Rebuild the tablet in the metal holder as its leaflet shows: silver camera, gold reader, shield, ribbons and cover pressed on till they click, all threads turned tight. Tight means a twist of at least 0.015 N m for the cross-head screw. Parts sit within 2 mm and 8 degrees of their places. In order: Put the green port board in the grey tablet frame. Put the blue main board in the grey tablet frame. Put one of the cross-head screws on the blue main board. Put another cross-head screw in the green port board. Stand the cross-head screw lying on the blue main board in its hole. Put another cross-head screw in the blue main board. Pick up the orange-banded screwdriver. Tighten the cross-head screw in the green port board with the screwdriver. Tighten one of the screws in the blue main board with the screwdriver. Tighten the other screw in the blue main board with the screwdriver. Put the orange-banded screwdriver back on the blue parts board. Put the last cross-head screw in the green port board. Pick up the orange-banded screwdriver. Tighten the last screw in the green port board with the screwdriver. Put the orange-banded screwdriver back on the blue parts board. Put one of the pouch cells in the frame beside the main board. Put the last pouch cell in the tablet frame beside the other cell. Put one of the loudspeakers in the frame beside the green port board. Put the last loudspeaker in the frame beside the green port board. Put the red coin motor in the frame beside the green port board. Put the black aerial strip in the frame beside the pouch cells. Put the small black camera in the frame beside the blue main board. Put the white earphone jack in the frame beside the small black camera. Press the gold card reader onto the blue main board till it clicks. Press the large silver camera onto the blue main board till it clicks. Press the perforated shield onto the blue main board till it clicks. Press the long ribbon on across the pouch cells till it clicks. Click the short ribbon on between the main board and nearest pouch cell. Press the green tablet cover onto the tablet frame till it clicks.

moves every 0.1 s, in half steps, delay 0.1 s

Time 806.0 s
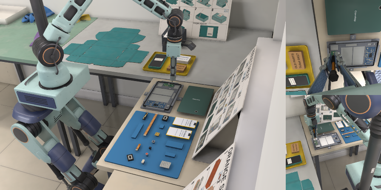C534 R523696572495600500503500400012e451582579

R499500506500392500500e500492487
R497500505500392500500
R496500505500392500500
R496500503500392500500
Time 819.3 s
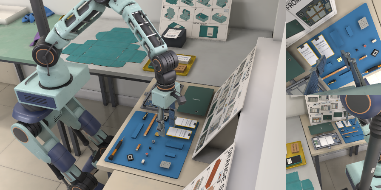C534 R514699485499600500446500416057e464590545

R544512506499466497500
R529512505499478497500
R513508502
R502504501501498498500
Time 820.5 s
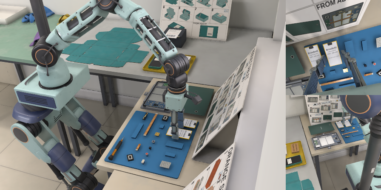C534 R520704486501600500463500407058e467593543

hold
R500500500500500500490
hold
hold
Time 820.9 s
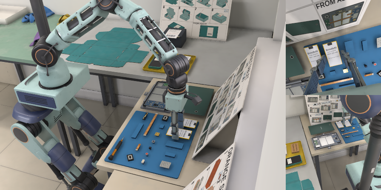C534 R520704486501600500463500407050e467593543

hold
R500498500
R500488504e498498513
R498478513e493490519
R491478533
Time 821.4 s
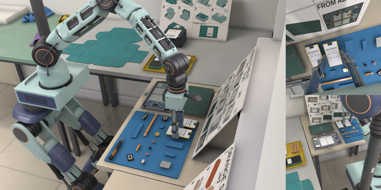C534 R520702487501600500463500407050e466593545

R485484555
R479488579
R477490593
R473494600
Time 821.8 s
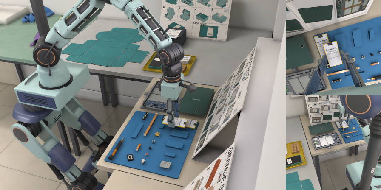C534 R516699503501600500463500407050e460584555

R474496603
R473500607e463474562
R473502605
R473506600
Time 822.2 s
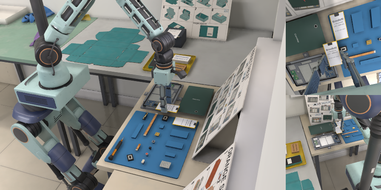C534 R510699527501600500463500407050e451578568

R476508595
R480510583
R483512567
R487514545
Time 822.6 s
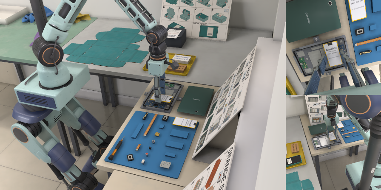C534 R506701545501600500463500407050e445575576

R493514528
R498510513
hold
hold
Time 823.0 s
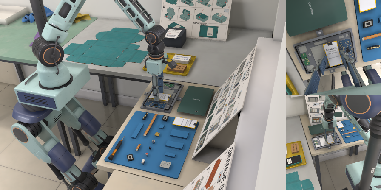C534 R505703549501600500463500407050e445576578

hold
R500504500
R500508500
hold
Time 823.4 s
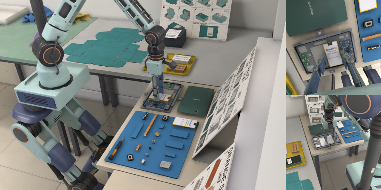C534 R505704549501600500463501407050e445576578

R500504500
hold
R500502500500500500505
hold
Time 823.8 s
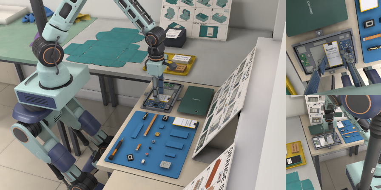C534 R505705548501600500463501407053e446576578

hold
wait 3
R500494500
R500488500
R501490498
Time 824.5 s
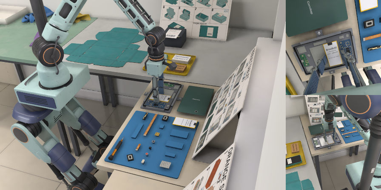C534 R505704548501600500463501407055e445576578

R501496498
hold
R500498500500500500460
R500498500500500500460
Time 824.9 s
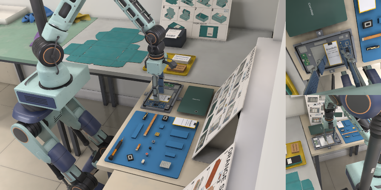C534 R505703548501600500463501407055e445575578

R500500500500500500460
R500500500500500500460
R500500500500500500467
hold
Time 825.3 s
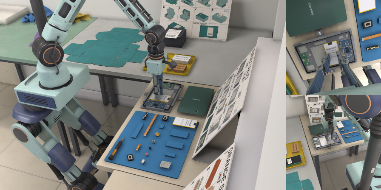C534 R505703548501600500463501407012e445575577

hold
hold
R500502500
R492506498
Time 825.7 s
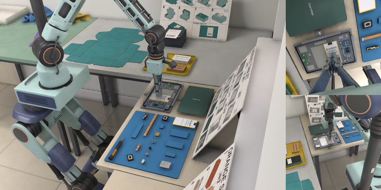C534 R505703548501600500463501407000e445575577

R486510497e499500506
R487510498
R494508499
R496506498
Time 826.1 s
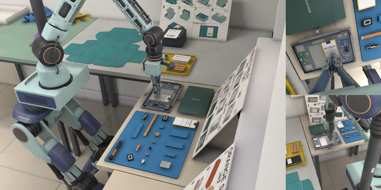C534 R503705548501600500463501407000e445576578

R496502498
R494502499
R492502498
R492502498
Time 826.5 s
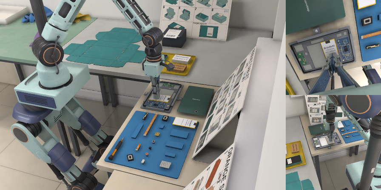C534 R502705548501600500463501407000e444575578

R495502497
R495502497
hold
hold
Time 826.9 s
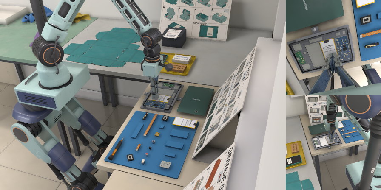C534 R501705547501600500463501407000e444575578

hold
R502488496500500500540
R507474490500500500540
R521470470500500500540
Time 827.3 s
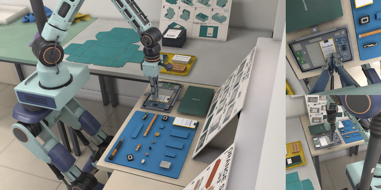C534 R501702546501600500463501407011e443574577

R532478449499500502540
R544484428499500502534
R551488418
R553494410
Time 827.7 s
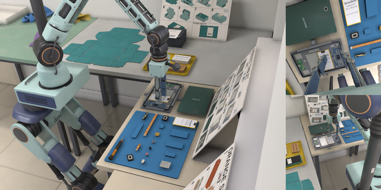C534 R510698532500600500463500407058e450577570

R556498407e550538456
R554502411e549542455
R553504414499500497500e545542453
R545508426e537538456
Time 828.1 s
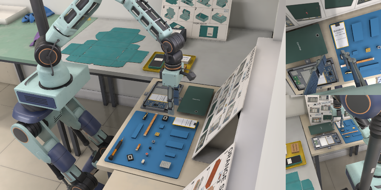C534 R522698512500600500463500407058e461587560

R536512440e530534461
R525514459e522528473
R515514474
R508508488
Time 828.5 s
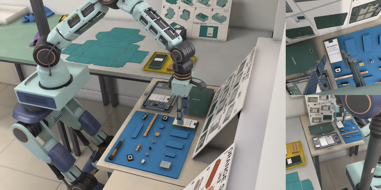C534 R527701502500600500463500407058e467593553

hold
hold
hold
hold
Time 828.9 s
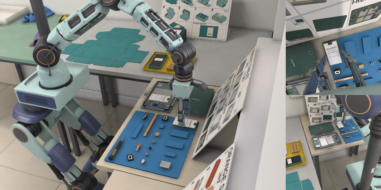C534 R528701501501600500463500407058e467593553

R500504500
R500508500
R500512500
R500512500
R500508500
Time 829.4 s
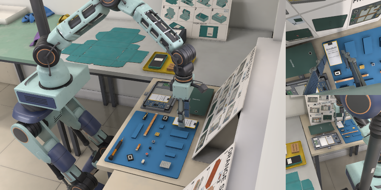C534 R528703501501600500463500407058e467594552

R500504500
hold
R500500500500500500490
hold
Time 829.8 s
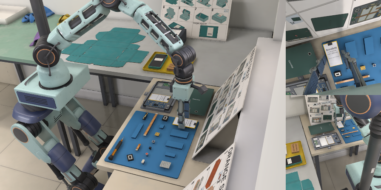C534 R528704501501600499463500407058e468595552

hold
hold
R500498500
R498488504
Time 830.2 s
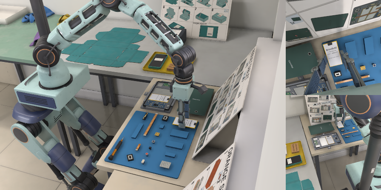C534 R528704501501600500463500407050e467595552

R497478510
R490478531
R483484554
R479488576
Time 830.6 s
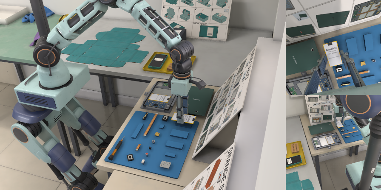C534 R526700508501600500463500407050e464590557

R472490591497500501500
R471494597e464472565
R469496601499500502500e464476565
R469500601
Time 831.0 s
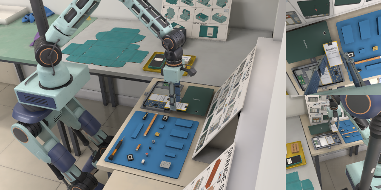C534 R520698529501600498463499407050e456583570

R469502601499500502500
R468506598
R471508592499500502500
R476510577
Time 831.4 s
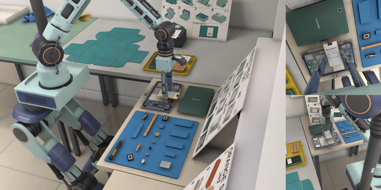C534 R513700551501600497463498407050e447579581

R481512562499500502500
R486514542
R491514527
R497508512
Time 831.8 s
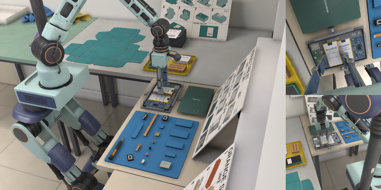C534 R510703561500600497463497407050e444579586

hold
hold
hold
R502504501
R502508501
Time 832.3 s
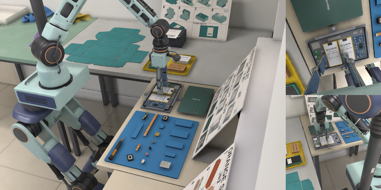C534 R510703561500600497463497407050e445579586

R501508498
R501504498
hold
R500500500500500500505
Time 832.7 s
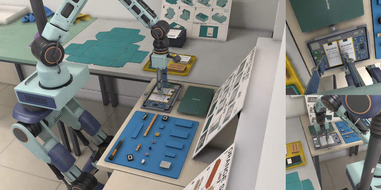C534 R510704561500600497463497407050e445580586

hold
hold
hold
hold
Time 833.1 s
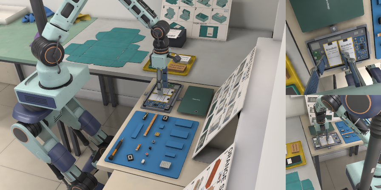C534 R510704561500600497463497407055e445580586

hold
R500496500
R500492500
R500492500
R500494500
hold
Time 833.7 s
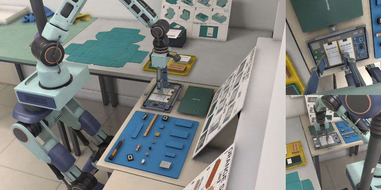C534 R510703561500600497463497407055e445579586

hold
R500500500500500500460
R500500500500500500460
R500500500500500500460
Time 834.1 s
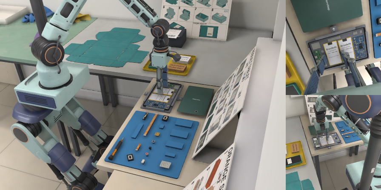C534 R510703561500600497463497407049e444579586

R500502500500500500460
R500502500500500500470
R500500500
hold
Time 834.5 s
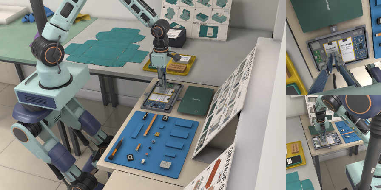C534 R510703561500600497463497407000e445579586

hold
hold
R492506498503500499500e498498499
R484510497505500498500e496494494
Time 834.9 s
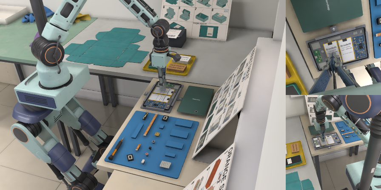C534 R510703561500600497463497407000e444579586

R488510497
R496508498503500499500
R496506500
R494502499
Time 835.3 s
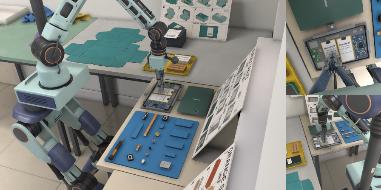C534 R508705560501600500463500407000e444578585

R492504498
R493502497
R493502497
R495502497
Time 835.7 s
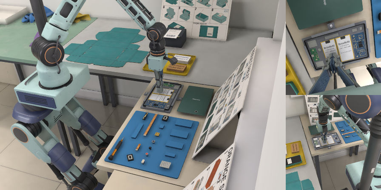C534 R506705560501600500463500407000e444578584

R495502497
R496502498
hold
hold
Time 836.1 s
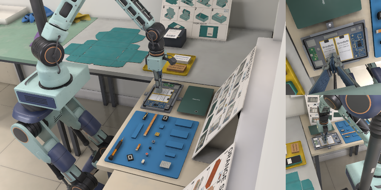C534 R505705560501600500463500407000e444577584

R500494500500500500540
R500488500500500500540
R500484500500500500540
R502488501500500500540
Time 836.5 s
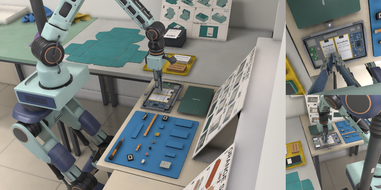C534 R505703560501600500463500407021e442576584

R502494501500500500529
R500498500
hold
hold
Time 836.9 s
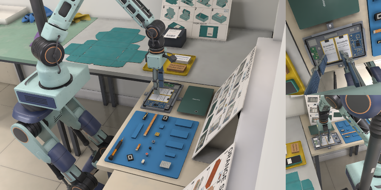C534 R505702560501600500463500407050e442576584

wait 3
R500498500
hold
hold
R500500500500500500460
R500500500500500500460
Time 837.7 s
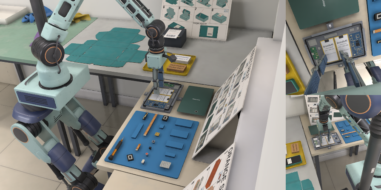C534 R505702560501600500463500407050e442576584

R500500500500500500460
R500500500500500500463
hold
hold
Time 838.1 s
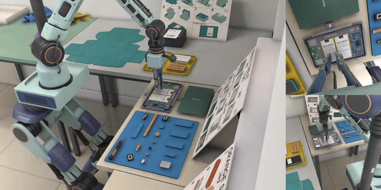C534 R505702560501600500463500407003e442576584

R500502500
R500510504
R498516508
R499514506
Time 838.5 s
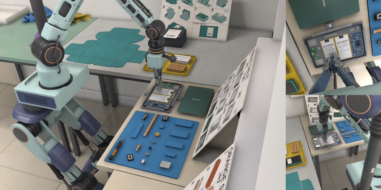C534 R505703560501600500463500407000e443577584

R501508503
R504504497
R503502495
R503500495
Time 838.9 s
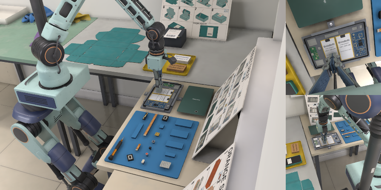C534 R506705561501600500463500407000e444577584

R504500495
R504502495
R502502496
R502502496
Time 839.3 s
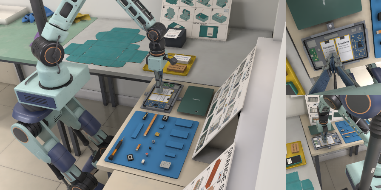C534 R506705560501600500463500407000e444578584

hold
hold
hold
R500494500500500500540
R500486500500500500540
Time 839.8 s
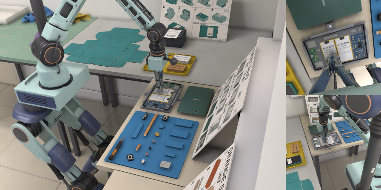C534 R506705559501600500463500407000e444577583

R500484500500500500540
R500488500500500500540
R500494500500500500531
hold
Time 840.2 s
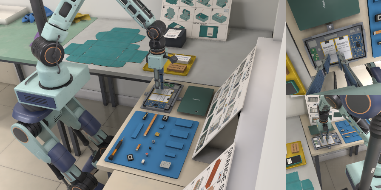C534 R506702559501600500463501407041e443576583

hold
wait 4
R500498500
hold
hold
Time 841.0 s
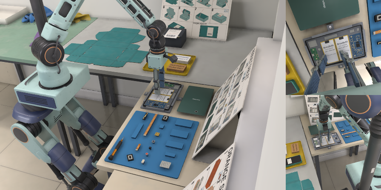C534 R506702559501600500463501407051e443576583

R500500500500500500460
R500500500500500500460
R500500500500500500460
R500500500500500500460
